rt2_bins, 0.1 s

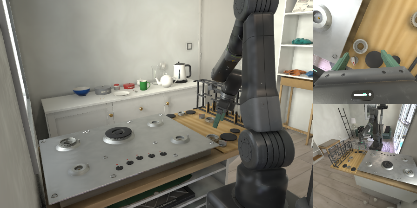R 442 -139 103, 21 16 -96, 58 -81 -1, 92. Base. Camera -372 528 519, 88 -38 -30, -40 -91 -4

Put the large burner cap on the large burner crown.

0 124 115 126 128 128 128 42 128 128 128
